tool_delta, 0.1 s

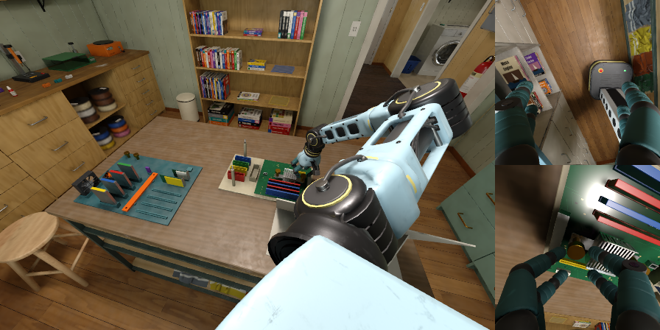R 238 585 564, -2 98 20, -99 0 -11, 28, tips 18 -22 131, 19 22 131, -19 22 131, -19 -22 131. L -409 428 -232, 0 100 0, 58 0 82, 112, tips 19 66 131, 19 -66 131, -19 -66 131, -19 66 131. Base. Head -55 44. Camera 660, 0 70 72, 100 0 0

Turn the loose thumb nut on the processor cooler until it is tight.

R502509499488503435499t500500500i500500500m500500500r500500500 L500500500 B500500500
